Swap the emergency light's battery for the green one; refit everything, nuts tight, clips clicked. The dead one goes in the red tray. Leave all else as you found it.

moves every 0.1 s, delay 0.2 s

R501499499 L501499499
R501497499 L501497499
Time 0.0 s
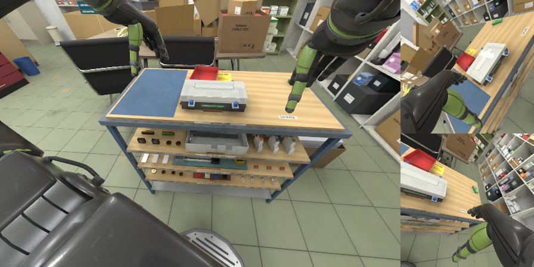C547 R552541317501600500550500587096t515488623i521606624m504606625r487607622l472604602e601510250 L468539351500600500451500413096t515512623i521394624m504394625r487393622l472396602e394519296 E529547

R501492499e499492500 L501491499e500493500
R500484499e500484501 L500483499e499485500
R500477499e500478501 L500477499e499479500
R501474499e499476500 L501474499e501476500
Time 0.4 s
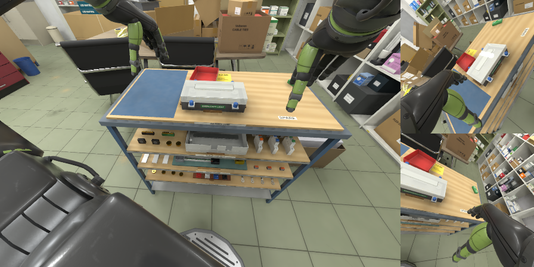C547 R552541317501600499550500587096t515488623i521606624m504606625r487607622l472604602e601510250 L468538351500600500451500413096t515512623i521394624m504394625r487393622l472396602e394520296 E529547

R501473499e498476499 L501472499e501476499
R501475499e499478500 L501475499e501478500
R500479499e500480501 L501479498e500481500
R500479499e500480501 L501479499e499480500
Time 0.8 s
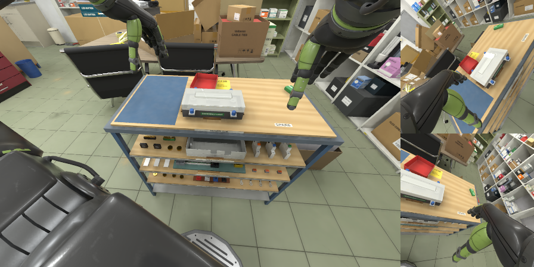C547 R552539317501600499550500587096t515488623i521606624m504606625r487607622l472604602e600510250 L468537351500600500451500413096t515512623i521394624m504394625r487393622l472396602e394519296 E529547

R501479499e500479500 L500478499e499480500
R501479498e500479500 L500478499e499480500
R501480498e500479500 L501479498e499481500
R501481498e500480501 L501481498e499482501
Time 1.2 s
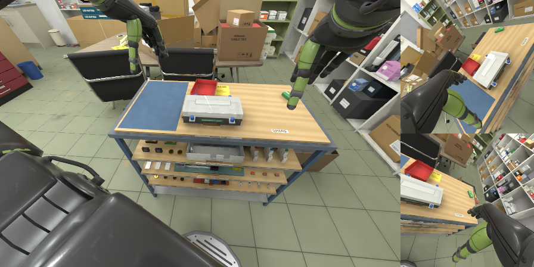C547 R552540317501600499550500587096t515488623i521606624m504606625r487607622l472604602e600510250 L468537351500600500451500413096t515512623i521394624m504394625r487393622l472396602e394519296 E529547

R501487499e501484501 L501487499e498487501
hold
hold
R500499498 L500499498
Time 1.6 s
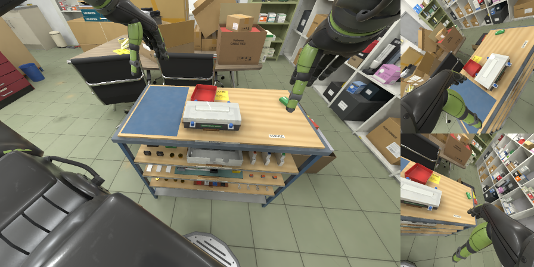C547 R552541317501600499550500587096t515488623i521606624m504606625r487607622l472604602e601510250 L468539351500600500451500413096t515512623i521394624m504394625r487393622l472396602e394519296 E529547

hold
hold
B501500501
B507501509
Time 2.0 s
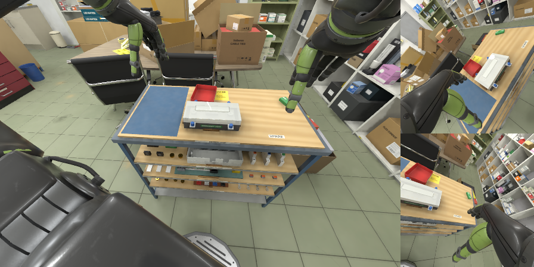C547 R552541317501600499550500587096t515488623i521606624m504606625r487607622l472604602e601509250 L468539351500600500451500413096t515512623i521394624m504394625r487393622l472396602e394519296 E529547

B519504523
B531506539
B542509552
B549511561
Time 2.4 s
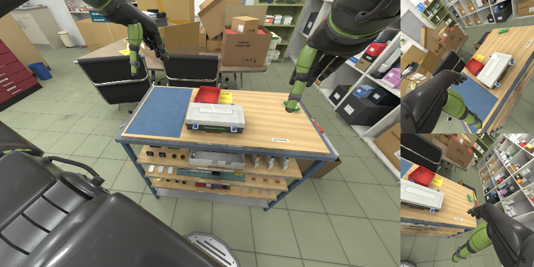C547 R552541317501600500550499587096t515488623i521606624m504606625r487607622l472604602e601509249 L468538351500600501451501413096t515512623i521394624m504394625r487393622l472396602e395519298 E529547

B553512565
B553512566
B551511564
B545510558
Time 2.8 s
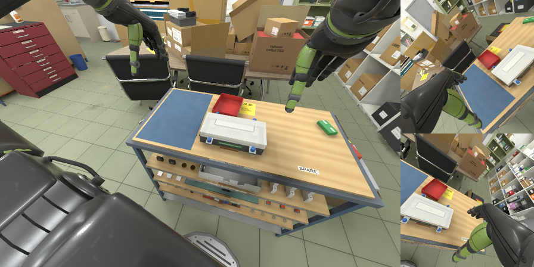C547 R552542317500600499550500587096t515488623i521606624m504606625r487607622l472604602e599509245 L468539351500600500451500413096t515512623i521394624m504394625r487393622l472396602e394519296 E529547

B536508547
B526506533
B514503518
hold
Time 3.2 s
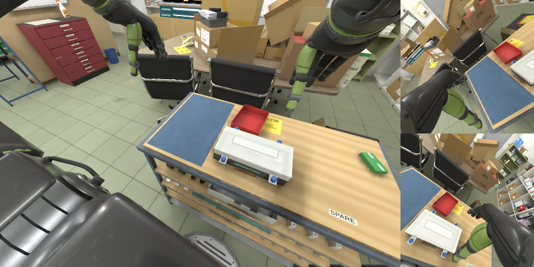C548 R552541316501600499550501587096t515488623i521606624m504606625r487607622l472604602e600509246 L467539351500600500451500413096t515512623i521394624m504394625r487393622l472396602e394519294 E529547

hold
hold
hold
hold
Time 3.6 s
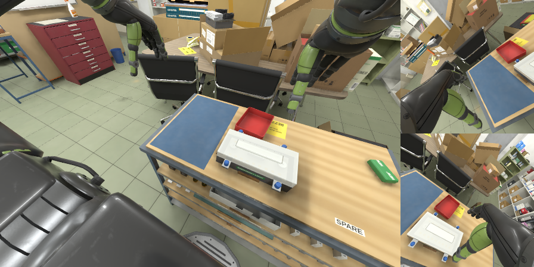C547 R552541316501600500550500587096t515488623i521606624m504606625r487607622l472604602e601509250 L468538350500600501451501413096t515512623i521394624m504394625r487393622l472396602e394519296 E529547

hold
hold
hold
hold
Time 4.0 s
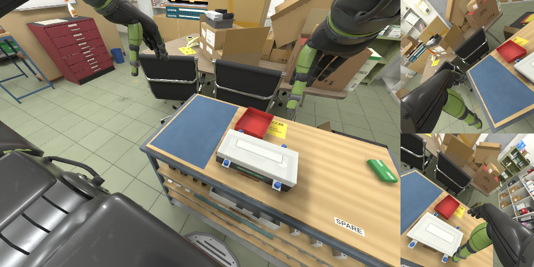C547 R552541317501600499550500587096t515488623i521606624m504606625r487607622l472604602e600509250 L468539351500600500451500413096t515512623i521394624m504394625r487393622l472396602e394519296 E529547

E491500
E468499
E436498
E411497
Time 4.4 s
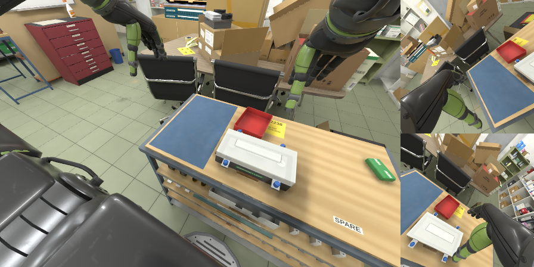C547 R551541317501600500548500588096t515488623i521606624m504606625r487607622l472604602e600509252 L465538350500600500452500412096t515512623i521394624m504394625r487393622l472396602e393519294 E528547

E403496
E417497
L501499499 E446498
R501499499
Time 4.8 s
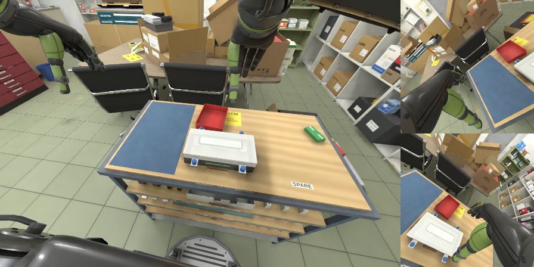C547 R517542329501600500515500599096t515488623i521606624m504606625r487607622l472604602e586510285 L426539331500600500486500401096t515512623i521394624m504394625r487393622l472396602e377519252 E508546

hold
hold
hold
hold
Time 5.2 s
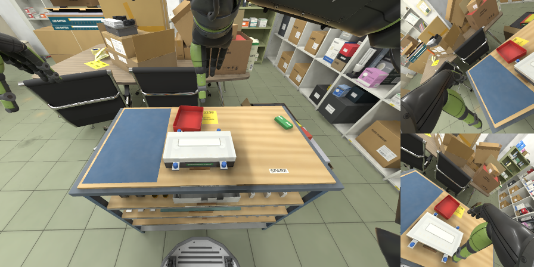C546 R503542330501600500501500600096t515488623i521606624m504606625r487607622l472604602e578510296 L412539319500600500500500400096t515512623i521394624m504394625r487393622l472396602e375519235 E500546

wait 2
L500500498
L498502497500500499500
L494506497e496509496
L492510496500501498500e495513494
L491515495499502497500e493518494
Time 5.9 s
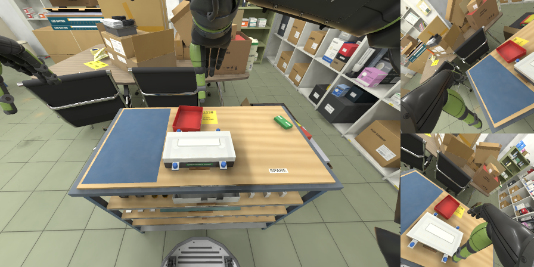C546 R503542330501600500501500600096t515488623i521606624m504606625r487607622l472604602e577510296 L411540319501600500500500400096t515512623i521394624m504394625r487393622l472396602e374521235 E500546

L492519495499504496500e491525496
L494522496499505496500e491528498
L499526498499506496500e491531500
L505528500499509495500e492534504
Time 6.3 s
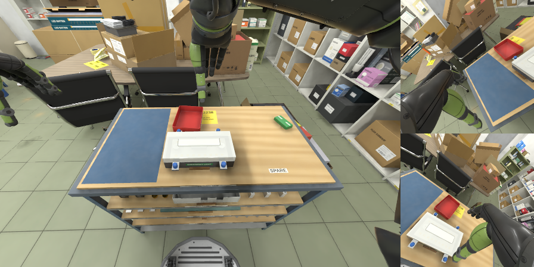C546 R503542330501600500501500600096t515488623i521606624m504606625r487607622l472604602e578510296 L407548317506600499495499400096t515512623i521394624m504394625r487393622l472396602e371528233 E500546

L512530501500512495500e494535508
L519530503500514496500e495536514
L527529505500516497500e498536519
Re498499500 L534527506500518497500e500531525
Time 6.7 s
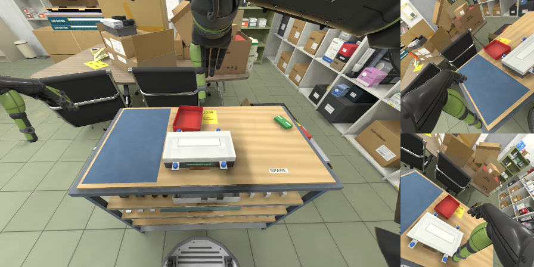C546 R503542330501600500501500600096t515488623i521606624m504606625r487607622l472604602e578510296 L410561318513599497481499402096t515512623i521394624m504394625r487393622l472396602e368543234 E500546

L541523506501519498500e502527528
L545518505503521500500e506522533
L547516503503522501500e507518533
L546512501504521502500e508511531
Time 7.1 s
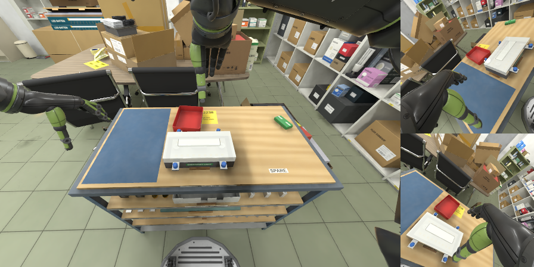C546 R503542330501600500501500600096t515488623i521606624m504606625r487607622l472604602e578510296 L426572320515599494455501411096t515512623i521394624m504394625r487393622l472396602e368557245 E500546

L544509499504520503500e510507532
L540507497504519504500e510502529
L536506495504517505500e510499527
L530504495504515504500e509498522
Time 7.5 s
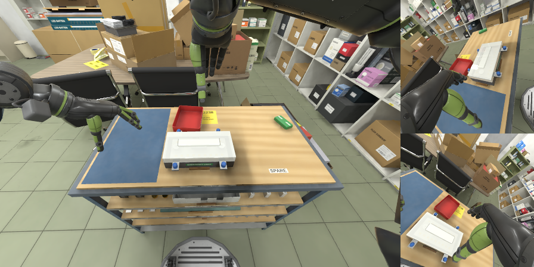C546 R503541330501600500501500600096t515488623i521606624m504606625r487607622l472604602e578509296 L444577321509600495429503430096t515512623i521394624m504394625r487393622l472396602e372562259 E500546

L524503495503512504500e508496518
L517501496502509503500e506496513
L511501496501506502500e505498509
L506501497e502500504
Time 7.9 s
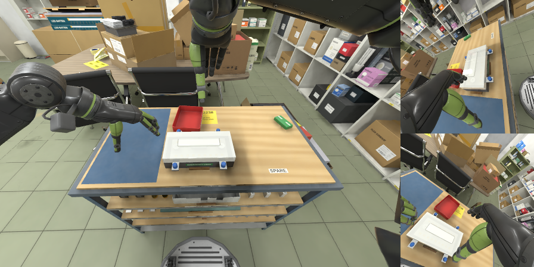C546 R503542330501600500501500600096t515488623i521606624m504606625r487607622l472604602e577510296 L456580319501600499416500446096t515512623i521394624m504394625r487393622l472396602e376562270 E500546

hold
L501499499
hold
hold
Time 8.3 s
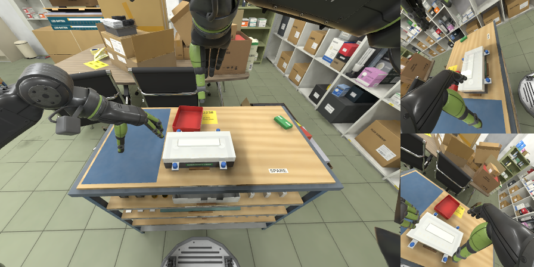C546 R503542330501600500501500600096t515488623i521606624m504606625r487607622l472604602e577510296 L458580319500600500414500449096t515512623i521394624m504394625r487393622l472396602e377561272 E500546

hold
hold
L502498498
hold
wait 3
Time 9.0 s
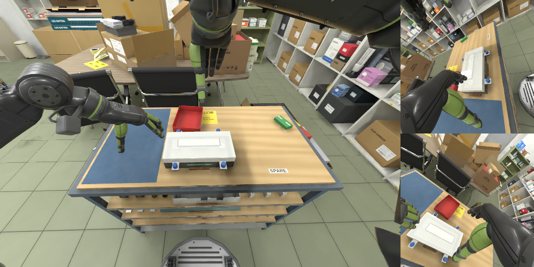C546 R503542330501600500501500600096t515488623i521606624m504606625r487607622l472604602e577510296 L458580319500600499414500449096t515512623i521394624m504394625r487393622l472396602e377561272 E500546

R500500498499500501500
R497503496497500503500
R494505493495500506500
R491506490492501509500e503504501
R489507487489501512500e504504501
R486507484487502514500e505507503
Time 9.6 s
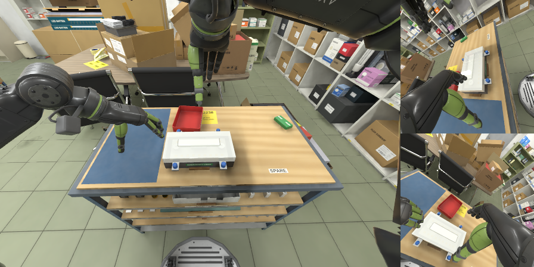C546 R501543329496600496501504600096t515488623i521606624m504606625r487607622l472604602e578511297 L458580319500600499414500449096t515512623i521394624m504394625r487393622l472396602e377561272 E500546

R483507481484503516500e505509504
R481506478480504518500e506510504 L501499499
R479502476477506520500e507511504
R478497474474508522500e508513505
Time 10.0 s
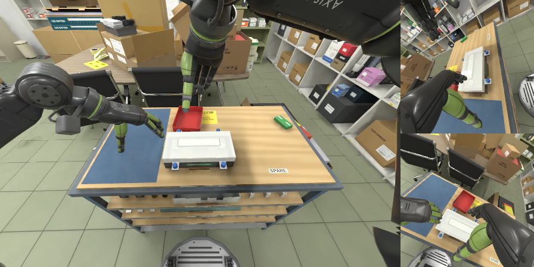C546 R494546322476594477501524597096t515488623i521606624m504606625r487607622l472604602e579513298 L458580319500600499414500449096t515512623i521394624m504394625r487393622l472396602e377561272 E500546

R478491473471509523500e509515505
R479484473467511524500e509515504
R480477476463513524500e510517504
R482470480460514523500e509518504
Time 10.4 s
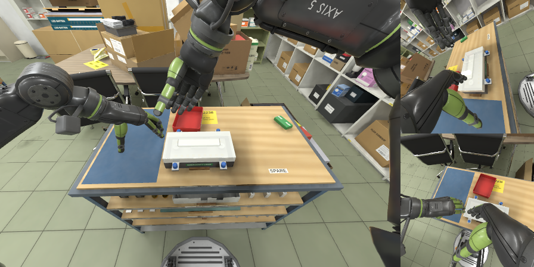C546 R482545310445567450498558581096t515488623i521606624m504606625r487607622l472604602e583519299 L458580319500600499414500449096t515512623i521394624m504394625r487393622l472396602e377561272 E500546

R485464486456515522500e510519504
R489459495451516522500e511520503
R495456505447517521500e512521502
R501456516444517519500e512523502
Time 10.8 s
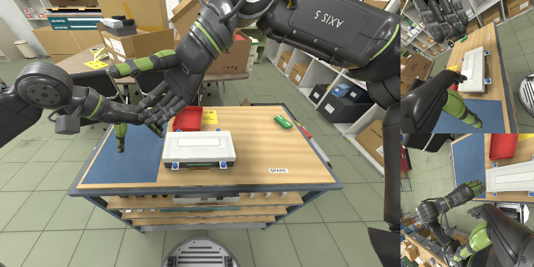C546 R473531302419510442484591538096t515488623i521606624m504606625r487607622l472604602e587525301 L458580319500600499414500449096t515512623i521394624m504394625r487393622l472396602e377561272 E500546

R507457527443516518500e512522501
R514460538441515518500e514522499
R522466547441515519500e516523497
R530474554443517520500e517523495
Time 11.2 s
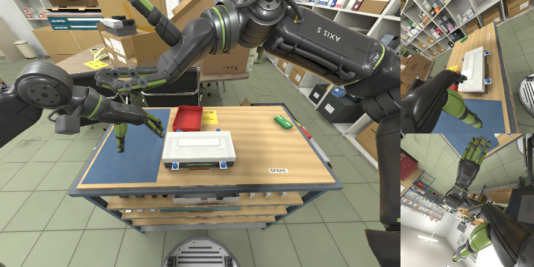C546 R471510310414451483458585469096t515488623i521606624m504606625r487607622l472604602e592534301 L458580319500600499414500449096t515512623i521394624m504394625r487393622l472396602e377561272 E500546

R538486557446518519500e520523492
R543499556449518517500e521522490
R545513552451518515500
R544527545452517512500e519519488
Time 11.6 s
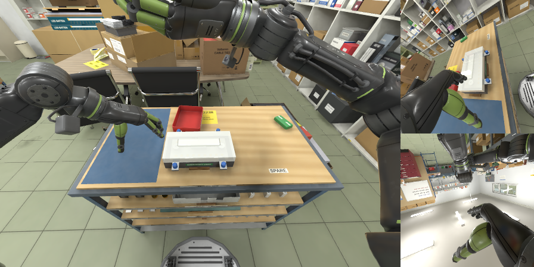C546 R484499335435443551428523435096t515488623i521606624m504606625r487607622l472604602e599543299 L458580319500600499414500449096t515512623i521394624m504394625r487393622l472396602e377561272 E500546

R543539537453516509500e518517487
R541549527453515506500e518514485
R539555516455513505500e516513486
R536559504456512503500e516514485
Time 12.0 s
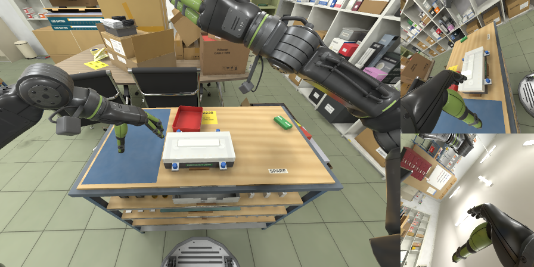C546 R504512357462488592414467460096t515488623i521606624m504606625r487607622l472604602e607551294 L458580319500600499414500449096t515512623i521394624m504394625r487393622l472396602e377561272 E500546

R532559493458510501500e515511485
R529558484460509499500e514508485
R527556476462507497500e512509486
R524549470465506496500e511507487
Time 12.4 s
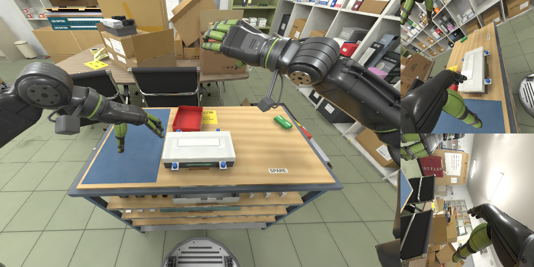C546 R520539360477547585413450504096t515488623i521606624m504606625r487607622l472604602e614556287 L458580319500600499414500449096t515512623i521394624m504394625r487393622l472396602e377561272 E500546

R522544465467505496500e509504488
R520538463470504495500e508504489
R519531463474503495500e506503490
R517526465476502495500e506502491
